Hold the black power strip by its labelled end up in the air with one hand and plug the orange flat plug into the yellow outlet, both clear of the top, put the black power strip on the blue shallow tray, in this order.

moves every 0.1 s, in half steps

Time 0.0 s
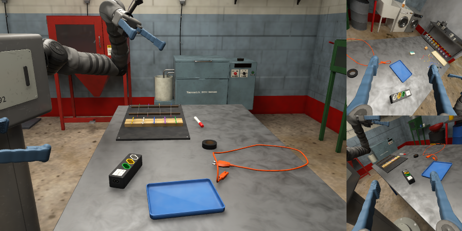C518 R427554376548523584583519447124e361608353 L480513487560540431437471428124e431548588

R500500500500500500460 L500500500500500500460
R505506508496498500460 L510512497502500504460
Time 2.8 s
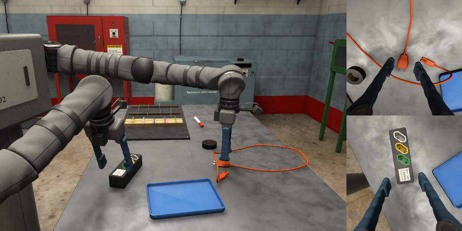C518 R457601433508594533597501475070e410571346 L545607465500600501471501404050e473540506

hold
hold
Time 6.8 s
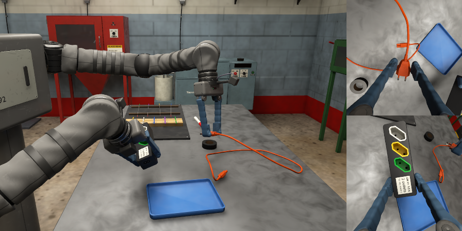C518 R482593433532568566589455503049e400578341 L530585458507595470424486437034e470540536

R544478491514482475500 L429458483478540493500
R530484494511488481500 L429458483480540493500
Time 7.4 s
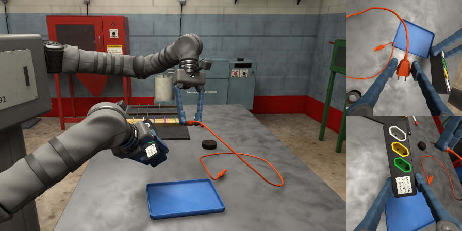C518 R487590432534560572584445506049e399580342 L512574454501587451406484471034e465544549

R500500500 L429458483479542491500
L429456483479540489500
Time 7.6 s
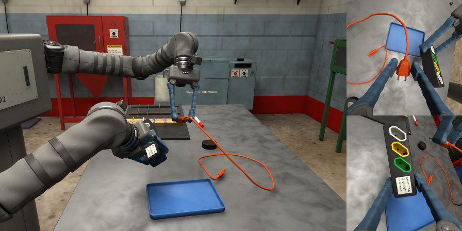C518 R487590432534560572584445506049e399580342 L505571453497584446402486484034e463545552

L429456483479542491500
L429456485479540491500
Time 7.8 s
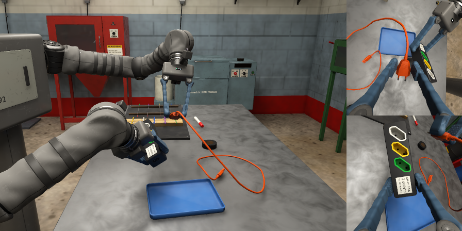C518 R487590432534560572584446506049e399580342 L499567452493581442401489496034e462545554

L429456485479542491500
L429458485479542489500
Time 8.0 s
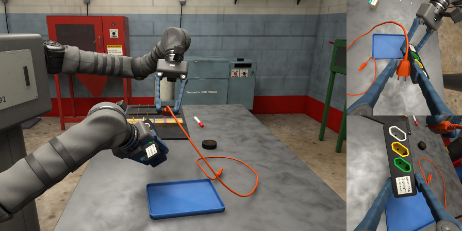C518 R487590432534560572584446506049e399580342 L495564450489579439401491505034e461546555

L429460485479542489500
L431470483479540491500
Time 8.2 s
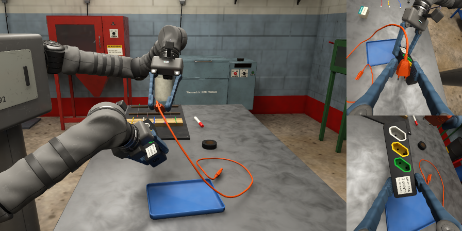C518 R487590432534560572584446506049e399580342 L487560449483575436402496521034e461546556

L434478478477540491500
L442496472477540491500
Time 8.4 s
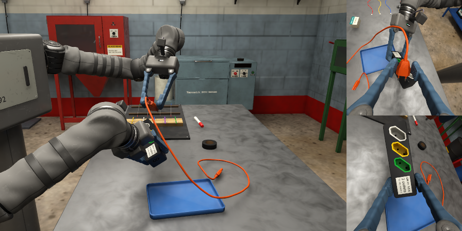C518 R487590432534560572584446506049e399580342 L483558448479572434405499530034e460548557

L448512467477542491500
L455530463481540491500
